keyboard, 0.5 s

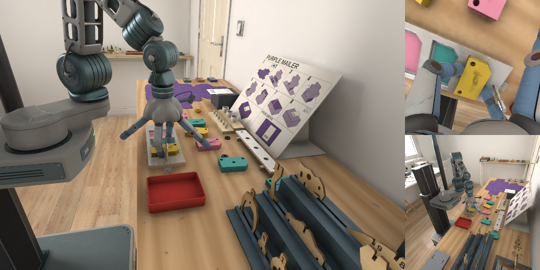R -98 349 592, 0 100 0, -13 0 -99, 51, tips 0 -34 158, 128 0 134, 0 35 159, -128 0 134. Base. Camera 1186, 2 46 89, 100 -5 0

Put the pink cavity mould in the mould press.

> d12 r61 w5 q11 z44 thumb 0 -22 0 index -3 0 3 middle 0 21 -1 ring 3 0 4
